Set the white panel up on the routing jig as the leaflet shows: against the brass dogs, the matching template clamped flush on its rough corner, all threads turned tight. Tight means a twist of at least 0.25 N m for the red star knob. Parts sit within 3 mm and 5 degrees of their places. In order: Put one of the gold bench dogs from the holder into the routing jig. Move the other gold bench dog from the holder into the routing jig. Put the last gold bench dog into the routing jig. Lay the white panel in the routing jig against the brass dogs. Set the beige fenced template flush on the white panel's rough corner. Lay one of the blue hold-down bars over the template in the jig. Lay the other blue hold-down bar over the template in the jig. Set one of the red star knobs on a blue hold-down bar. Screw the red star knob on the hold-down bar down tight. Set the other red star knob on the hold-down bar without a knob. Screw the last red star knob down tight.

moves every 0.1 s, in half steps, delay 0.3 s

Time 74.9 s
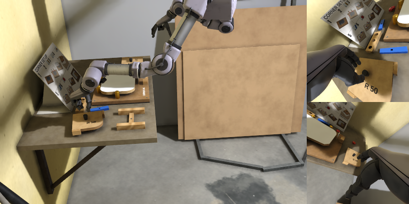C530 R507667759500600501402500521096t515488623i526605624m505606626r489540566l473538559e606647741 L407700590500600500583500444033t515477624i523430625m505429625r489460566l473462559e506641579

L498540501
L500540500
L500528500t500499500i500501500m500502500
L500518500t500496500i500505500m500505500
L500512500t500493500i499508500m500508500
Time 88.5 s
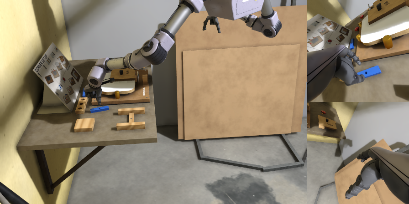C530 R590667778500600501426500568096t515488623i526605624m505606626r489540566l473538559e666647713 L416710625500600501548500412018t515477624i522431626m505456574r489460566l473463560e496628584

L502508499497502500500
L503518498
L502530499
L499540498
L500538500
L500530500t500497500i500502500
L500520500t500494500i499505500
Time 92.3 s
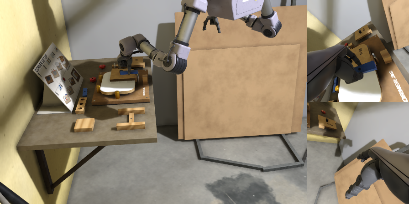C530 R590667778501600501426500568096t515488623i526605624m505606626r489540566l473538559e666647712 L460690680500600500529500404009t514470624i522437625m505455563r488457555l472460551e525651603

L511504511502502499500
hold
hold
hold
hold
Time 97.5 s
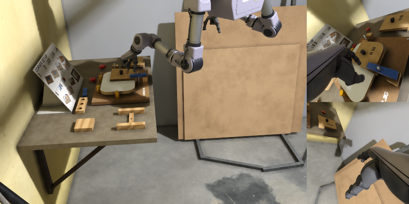C530 R590667778500600501426500568096t515488623i526605624m505606626r489540566l473538559e666647713 L458689679500600500591500458018t515477624i522430626m505457574r489460566l473463559e541656618

L474528470497436500500
L476536476497442500500
L480536478498452501500
L486526485498468501500
L493514491500482500500
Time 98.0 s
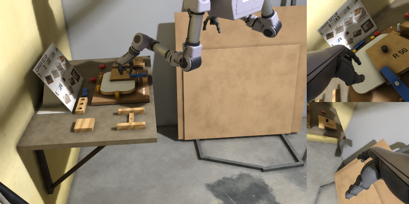C530 R590667778500600501426500568096t515488623i526605624m505606626r489540566l473538559e666647713 L451694671501600500599499515018t515477624i522430626m505457574r489460566l473463559e538656624

L496506498500492500500
hold
hold
hold
B502502500
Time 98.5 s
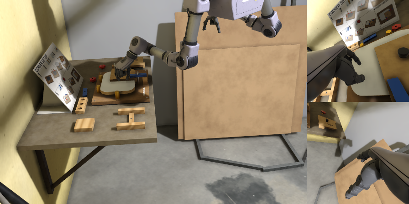C530 R590667778500600501426500568096t515488623i526605624m505606626r489540566l473538559e666647713 L448699668500600500593500536018t515477624i522430626m505457574r489460566l473463559e536656626

B509508500
B520517501
B530526501
B539533501
B544538500
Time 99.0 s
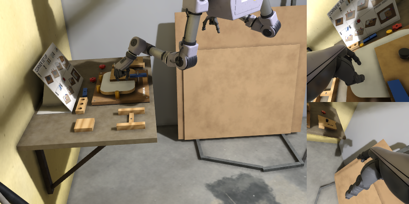C530 R586667779501600501426500568096t515488623i526605624m505606626r489540566l473538559e662647713 L444699669501600500593499535018t515477624i522430626m505457574r489460566l473463559e531656627

B548541501
B549542501
B548541501
L503500500 B544538500
B539533501
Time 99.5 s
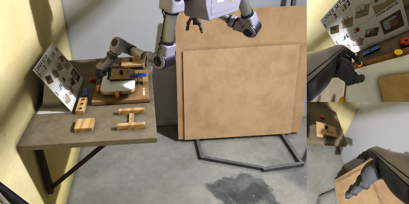C530 R554667782500600501426500567096t515488623i526605624m505606626r489540566l473538559e631647717 L413699672500600500593500536018t515477624i522430626m505457574r489460566l473463559e501656630

B532527501
B522519500
B511509500
hold
hold
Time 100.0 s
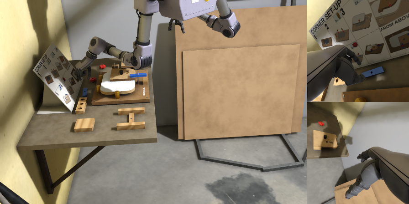C530 R529667786500600501426500567096t515488623i526605624m505606626r489540566l473538559e606647720 L387698675500600500593500536018t515477624i522430626m505457574r489460566l473463559e476656633

hold
hold
hold
hold
L500512500
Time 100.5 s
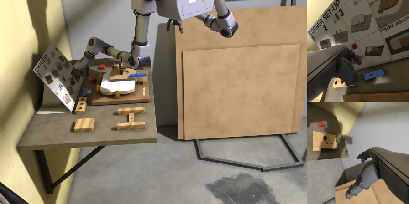C530 R529667786500600501426500567096t515488623i526605624m505606626r489540566l473538559e605647720 L388699675500600500593500536018t515477624i522430626m505457574r489460566l473463559e475656633

L498526501
L500544503
L500554503
L500546503
L500528503
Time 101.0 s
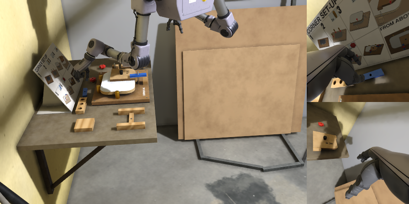C530 R529667786500600501426500567096t515488623i526605624m505606626r489540566l473538559e605647720 L387704675501600500593500536018t515477624i522430626m505457574r489460566l473463559e475656634

L500512503
L500504500
hold
hold
hold
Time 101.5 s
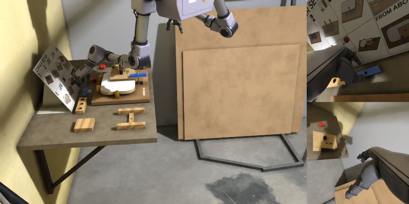C530 R529667786500600501426500567096t515488623i526605624m505606626r489540566l473538559e605647720 L387711675500600500593500536018t515477624i522430626m505457574r489460566l473463559e475656635

L501508502500502500500
L503518500500504503500
L503530500
L502538499
L500534500
L500528500t500498500i500502500
L500520500t500495500i499506500
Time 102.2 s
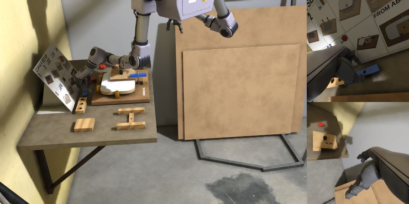C530 R529667786500600501426500567096t515488623i526605624m505606626r489540566l473538559e605647720 L388715675499600500594501534018t515477624i522430626m505457574r489460566l473463559e476656635

L500512500t500495500
Lt500495500i499506500
L500502500t500495500i499506500
Lt501497499i500504499
Lt501491497i499510496m500500498r500500498l500500498
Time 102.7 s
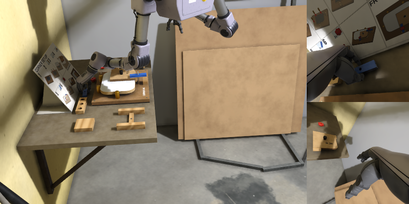C530 R529667786500600501426500567096t515488623i526605624m505606626r489540566l473538559e605647720 L388721675499600500594501534011t515472625i522435626m505457574r489460566l473463559e475655636

Lt502485495i499516494m500500497r500500497
Lt502483495i499517494m500500497r500500497l500500497
Lt503483495m500500497r500500497
L500496500m500500497r500500497l500500498
L500490500m500500497r500500497l500500498
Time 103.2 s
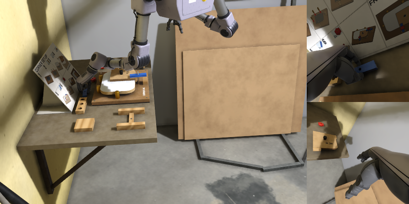C530 R529667786500600501426500567096t515488623i526605624m505606626r489540566l473538559e605647720 L388721675499600500594501534008t514471624i522438626m505457572r489460563l473463557e475656636

L502484499500498500500m500500497r500499497l500500498
L506478495500496500500
L516460488500490497500i499517494m500500497r500499498l500499498
L524438482500484497500
L532418475500478500500m500500497r500499498l500499498
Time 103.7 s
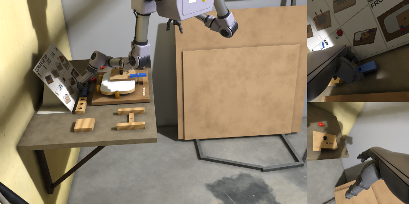C530 R529667786500600501426500567096t515488623i526605624m505606626r489540566l473538559e605647720 L388718675499600500593501536008t514470624i522438626m505457567r488459558l473463554e476656635

L536410475500476500500
L536416475499478498500
L528428478499480498500m500498499r500499499l500499499
L519454485499486498500
L509472493
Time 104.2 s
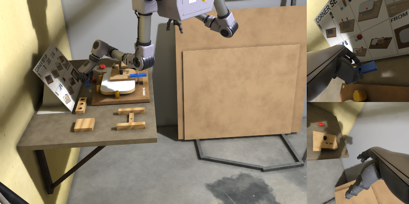C530 R529667786500600501426500567096t515488623i526605624m505606626r489540566l473538559e605647720 L396698669500600501586500552008t514471624i522438626m505457563r488458556l473461552e482656631

L505488496499498498500
hold
hold
hold
B500499497
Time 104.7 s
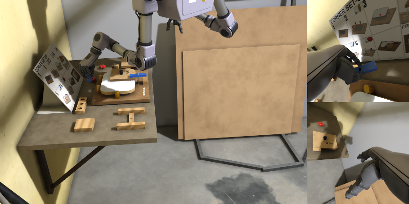C530 R529667786500600501426500567096t515488623i526605624m505606626r489540566l473538559e605647720 L399691667501600500582500557009t514471624i522438626m505455563r488457555l472460551e483656631

B499494487
B498487471
B498480454
B497474440
B497472434
B496471433
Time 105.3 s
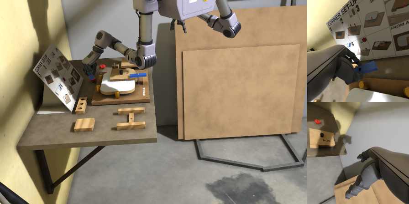C530 R542667788500600501431500573096t515488623i526605624m505606626r489540566l473538559e614647717 L404691680501600500586500551009t514471624i522438626m505455563r488457555l472460551e485656638

B496473436
Lt505483495l500499500 B497476445
B498482459
B499490477
hold
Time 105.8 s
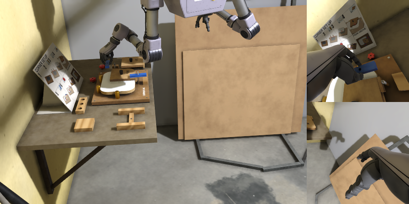C530 R584667791500600501450500587096t515488623i526605624m505606626r489540566l473538559e637647706 L425691718501600499596500529009t514471624i522438626m505455563r488457555l472460551e494656658

hold
hold
hold
hold
hold
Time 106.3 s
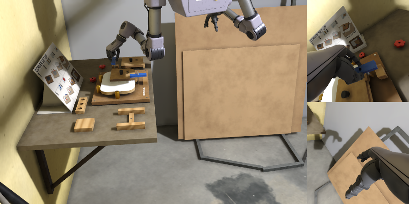C530 R591667790500600501453500588096t515488623i526605624m505606626r489540566l473538559e641647703 L428691723500600500597500526009t515471624i522438626m505455563r488457555l472460551e496656661

hold
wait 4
L501504504
L502508506
L502508506
L501508504
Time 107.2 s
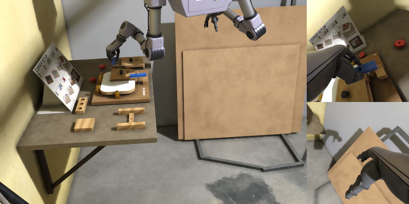C530 R591667790501600500453500588096t515488623i526605624m505606626r489540566l473538559e641647703 L429692724501600500597500525009t515471624i522438626m505455563r488457555l472460551e496656662

L500510503
L501510502
L500510500
L500512500
L500512500
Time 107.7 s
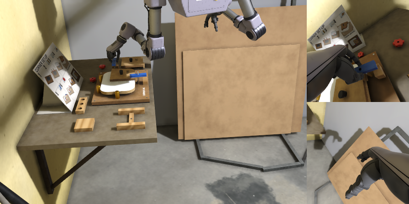C530 R591667791501600501453500588096t515488623i526605624m505606626r489540566l473538559e641647703 L429694725500600500597500525009t515471624i522438626m505455563r488457555l472460551e496656662

L500510500
L500510500
L500510500
L500510500
L500510500
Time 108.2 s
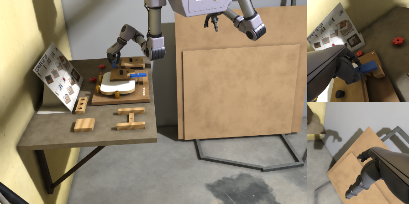C530 R591667791501600501453500588096t515488623i526605624m505606626r489540566l473538559e641647703 L429697725501600500597500525009t515471624i522438626m505455563r488457555l472460551e496656662

L500510500
L500510500
L500512500
L500512500t502483495
L500510500
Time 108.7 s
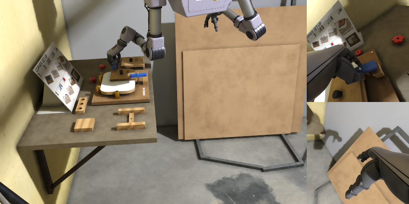C530 R591667791501600501453500588096t515488623i526605624m505606626r489540566l473538559e641647703 L429700725500600500597500525009t515471624i522438626m505455563r488457555l472460551e497656662

L500508500
hold
hold
L500496500
L500492500
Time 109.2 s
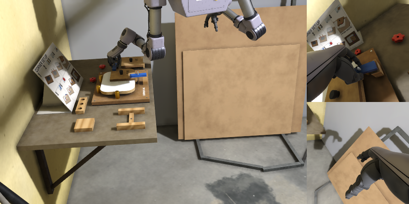C530 R591667791501600501453500588096t515488623i526605624m505606626r489540566l473538559e641647703 L429702725500600500597500526009t513471624i522438626m505455563r488457555l472460551e497656662

L500494500500494500500
L500498500500490500500t505483495
L501502502
L500506500
hold
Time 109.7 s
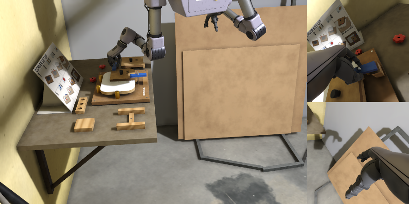C530 R591667791501600501453500588096t515488623i526605624m505606626r489540566l473538559e641647703 L429701725500600500596500529009t514471624i522438626m505455563r488457555l472460551e496656662

hold
hold
L500500500t503486496i499514495
L500498500t501495499i499505499
L500492500t500501500i500499500
L500486500
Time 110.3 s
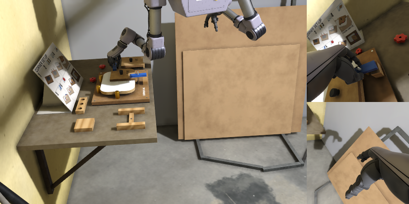C530 R591667791501600501453500588096t515488623i526605624m505606626r489540566l473538559e641647703 L429702725500600500595500530010t515471624i522438626m505455563r488457555l472460551e496656663

L500474500t500501500
L498466501i500500499
L493472508500504500500t500502500i500496500m500501503r500501503l500501502
L486484518500512500500t501506500i501493500m500501506r500501505l500501504
L474492538500526500500t501509500i501491500m500500506r500501505l500501504
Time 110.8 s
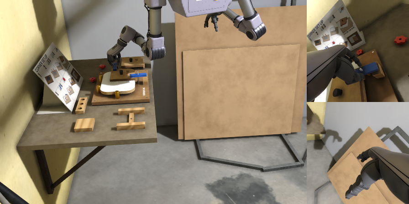C530 R591667791501600501453500588096t515488623i526605624m505606626r489540566l473538559e641647703 L429697725500600500595500530012t514473624i522437625m505455563r488457555l472460551e496656663

L460492556500538500500t500511500i501490500m500500506r500501505l500501505
L448492573501550502500i501492500m500501505r500501505
L444500581501556502500t500504500m500501504r500501504l500501503
L443512583500558500500r500501503l500501502
L439524585500558500500
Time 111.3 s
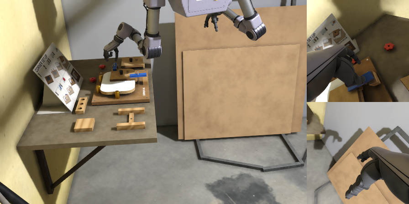C530 R591667791501600501453500588096t515488623i526605624m505606626r489540566l473538559e641647703 L421694736500600500600500503029t515484624i523424626m505456572r489459563l473461557e489655668

L441538581503556500500m500500501
L446550577503554500500
L453550567503546500500
L463542557503538500500
L474530538503526500500
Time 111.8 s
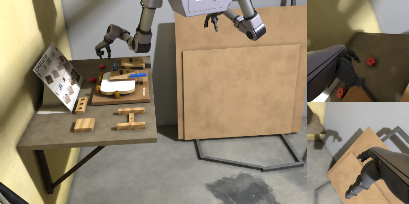C530 R591667790501600501453500588096t515488623i526605624m505606626r489540566l473538559e641647703 L406702758500600499588499453031t515485624i523422626m505456574r489460566l473462559e474650680

L485516519503514500500
L495508506501506502500
hold
hold
hold
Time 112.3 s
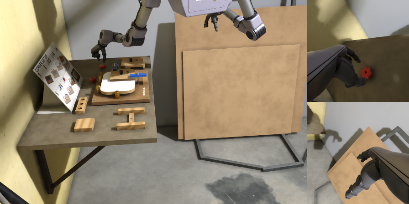C530 R591667790501600501453500588096t515488623i526605624m505606626r489540566l473538559e641647703 L400709766500600500577500436031t515485624i523422626m505456574r489460566l473462559e468645689

hold
L502508499502500499500
L502516499
L502530499
L501538502
L501538502
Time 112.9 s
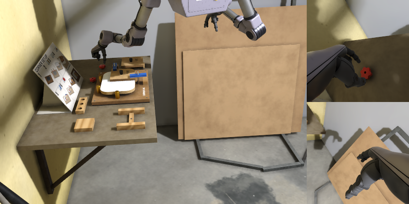C530 R591667791501600501453500588096t515488623i526605624m505606626r489540566l473538559e641647703 L400711766500600500577500436031t515485624i523422626m505456574r489460566l473462559e468645689

L500530500t500498500i500502500
L499518498t500495500i499505500
L499512498t500491500i499508500
Lt500490500
Lt500496500i499505500
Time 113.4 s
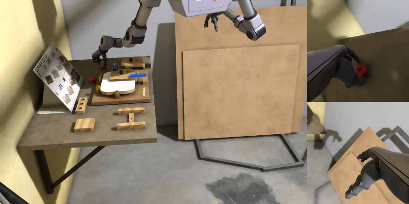C530 R591667791501600501453500588096t515488623i526605624m505606626r489540566l473538559e641647703 L400719767500600500577500436028t515484624i523424626m505456574r489460566l473462559e468643692

Lt501499499
L502502499t501494499i499509498m500500498r500500498l500500499
Lt501488497i499513496m500500497r500500497l500500497
Lt501486497i499513496m500500497r500500497
L500500500t502484497i499514497m500500497r500500497l500500498
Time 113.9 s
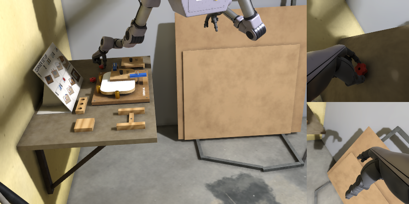C530 R591667791501600501453500588096t515488623i526605624m505606626r489540566l473538559e641647703 L400719767500600501577500436021t515479624i523430626m505456574r489460566l473462559e468643693

L500498500m500500497r500500497l500500498
L500494500t503485497m500500497r500500497l500500498
L500488497t503486497i499514496m500500497r500500497l500500498
L504482492500496500500
L511468481500490500500i499515496m500500497r500499497l500499498
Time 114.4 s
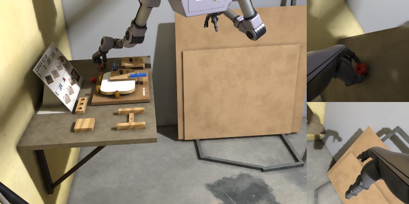C530 R591667791501600501453500588096t515488623i526605624m505606626r489540566l473538559e641647703 L400719766500600500577500436019t514477624i522430626m505456569r489460560l473462555e468643692

L521446466500484500500
L530428451500476500500m500500497l500499498
L536416439500470500500m500499498r500499499
L543420431499466498500
L548434422499462498500m500499499r500498499l500499499
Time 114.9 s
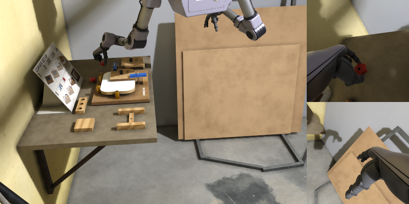C530 R591667791501600500453500588096t515488623i526605624m505606626r489540566l473538559e641647703 L404708760500600501584501445019t514477624i522431626m505456564r488459557l473461552e473649680

L555452414497458500500
L560468405497454500500
L560478405499452498500
L554484413499456498500
L541488432499466498500
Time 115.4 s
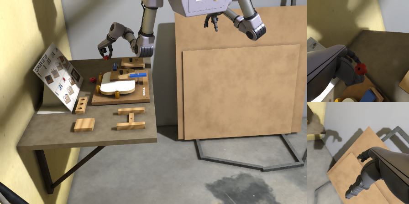C530 R591667791501600500453500588096t515488623i526605624m505606626r489540566l473538559e641647703 L417692738499600501598501478020t514477624i522431626m505455563r488457555l472460551e484655663

L527492459497478500500
L512496480497490500500
L505500494499496498500
hold
hold
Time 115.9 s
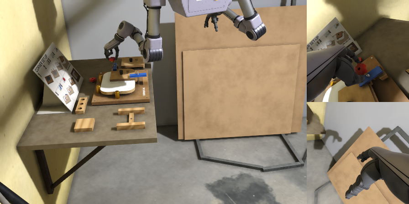C530 R591667791501600500453500588096t515488623i526605624m505606626r489540566l473538559e641647703 L427689723499600500600501504020t514477624i522431626m505455563r488457555l472460551e494656655

hold
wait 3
L501500502
L502502503
L506506505
L506506505
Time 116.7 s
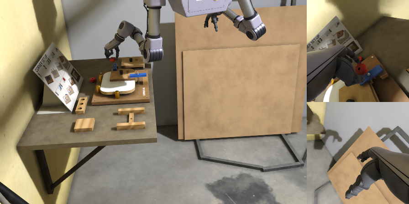C530 R591667790501600501453500588096t515488623i526605624m505606626r489540566l473538559e641647703 L427689723500600500600500505020t514477624i522431626m505455563r488457555l472460551e494656655

L506506505
L505506506
L506508505
L504508502
L501510502
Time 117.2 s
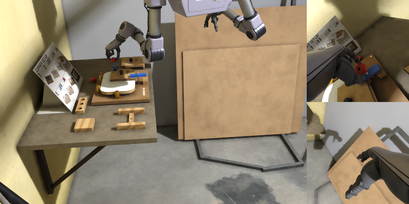C530 R591667791501600501453500588096t515488623i526605624m505606626r489540566l473538559e641647703 L428690724500600500600500505020t514477624i522431626m505455563r488457555l472460551e496657657

L500510500
L500510500
L500510500
L500510500
L500510500
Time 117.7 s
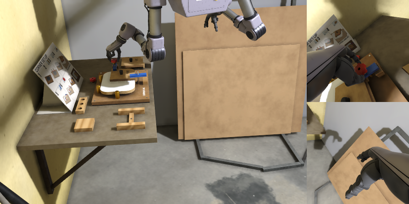C530 R591667791501600501453500588096t515488623i526605624m505606626r489540566l473538559e641647703 L429693725500600500600500505020t514477624i522431626m505455563r488457555l472460551e497657657

L500510500
L500510500
L500508500
hold
Lt504486497
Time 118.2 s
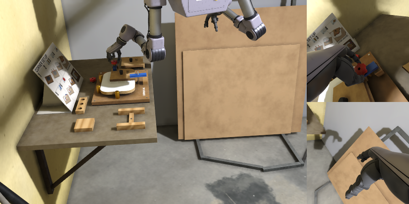C530 R591667790501600501453500588096t515488623i526605624m505606626r489540566l473538559e641647703 L429696725500600500600500505020t514477624i522431626m505455563r488457555l472460551e497657657

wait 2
L500502500500516500500
L498500501500536500500
L498500501500556500500
L500500503500564500500t502489498i499511497
L500500503500544500500t501496499i500504499
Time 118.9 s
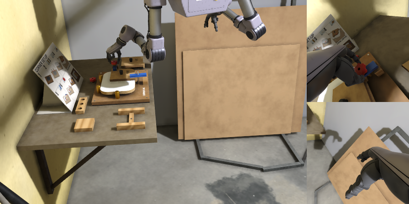C530 R591667790501600500453500588096t515488623i526605624m505606626r489540566l473538559e641647703 L429696725500600500600500493020t515478624i522431626m505455563r488457555l472460551e496656653

Lt499500500i500499500
L501500502t500501500
Li500499500
Lt500501500i500499500
Lt500503500i500497500
